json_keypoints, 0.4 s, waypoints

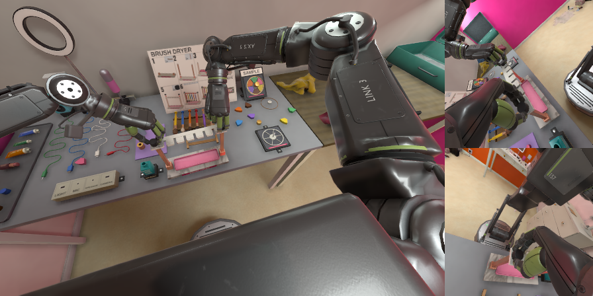R 448 -120 223, 0 -1 -100, -97 25 0, 13, tips 11 34 123, 25 59 124, 4 65 125, -10 41 57, -21 41 52. L 439 126 225, 0 -1 -100, 6 100 -1, 18, tips 15 -29 124, 24 -63 125, 6 -62 124, -10 -40 58, -21 -41 52. Base. Head -16 56. Camera 93 -19 624, 53 -15 -83, -27 -96 0
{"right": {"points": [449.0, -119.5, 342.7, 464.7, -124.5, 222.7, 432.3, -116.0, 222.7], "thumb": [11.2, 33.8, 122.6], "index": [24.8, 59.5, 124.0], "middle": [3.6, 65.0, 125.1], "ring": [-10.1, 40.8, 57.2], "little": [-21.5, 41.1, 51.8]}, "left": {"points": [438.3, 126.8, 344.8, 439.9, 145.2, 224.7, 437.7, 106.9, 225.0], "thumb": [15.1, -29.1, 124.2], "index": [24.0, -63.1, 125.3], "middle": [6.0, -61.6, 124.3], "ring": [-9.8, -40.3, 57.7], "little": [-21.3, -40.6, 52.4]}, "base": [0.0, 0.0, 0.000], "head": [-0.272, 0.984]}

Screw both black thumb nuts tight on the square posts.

{"right": {"points": [449.4, -118.1, 343.8, 458.6, -121.3, 223.8, 439.3, -115.8, 223.9], "thumb": [20.0, 58.6, 112.7], "index": [21.4, 48.2, 120.3], "middle": [5.2, 48.1, 118.1], "ring": [-10.1, 42.4, 56.1], "little": [-21.1, 41.2, 51.7]}, "left": {"points": [439.1, 126.2, 344.8, 440.3, 137.3, 224.8, 438.9, 113.4, 224.9], "thumb": [16.1, -41.4, 121.2], "index": [22.3, -57.0, 123.4], "middle": [6.0, -60.2, 123.8], "ring": [-10.1, -41.8, 56.1], "little": [-21.0, -40.9, 51.9]}, "base": [0.0, 0.2, 0.000]}
